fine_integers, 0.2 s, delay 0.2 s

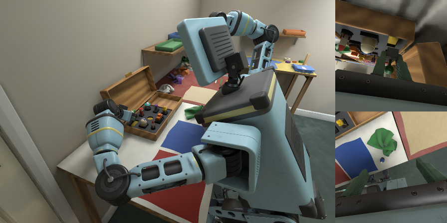R 347 -258 1111, 0 0 -100, 0 -100 0, 110. L 588 157 871, 12 -72 -68, 98 18 -1, 23. Base. Camera 60 650 1374, 44 -71 -55, -84 -54 3
34683,-25756,111063,31410,2,16,11000,58767,15690,87132,15579,18657,-6853,2303,0,0,0

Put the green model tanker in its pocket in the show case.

34677,-25738,111062,31413,2,19,11000,58858,14891,86129,15548,18639,-6857,1607,1,4,0
